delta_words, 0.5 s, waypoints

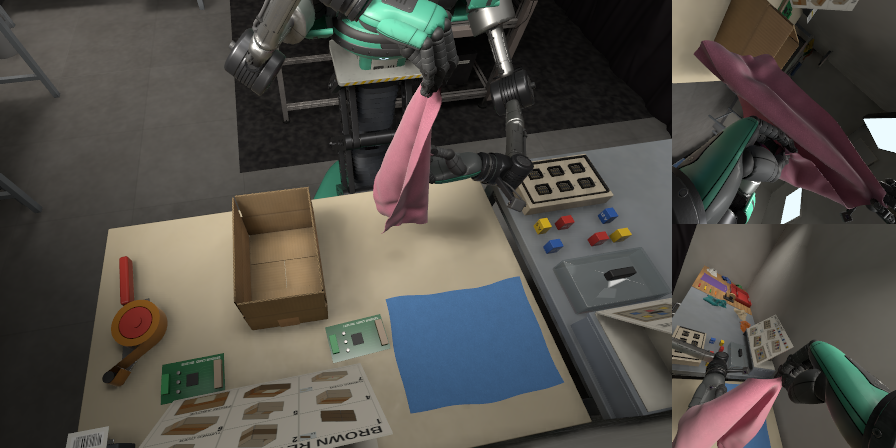R 137 355 455, 35 92 -14, 87 -38 -32, 0, tips 14 58 117, 22 55 126, 4 52 124, -12 49 122, -28 51 110. L 170 535 492, -64 -76 14, 77 -62 14, 0, tips 17 -54 118, 30 -54 125, 4 -55 124, -13 -52 122, -27 -54 109. Base. Camera 1711, 0 86 51, 100 0 0

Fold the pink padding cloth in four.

R tipaway 0t505517488i497479489m501491495r500500500l500501500 Lt503479487i490518491m500510496r500501500l500502500 B500500500
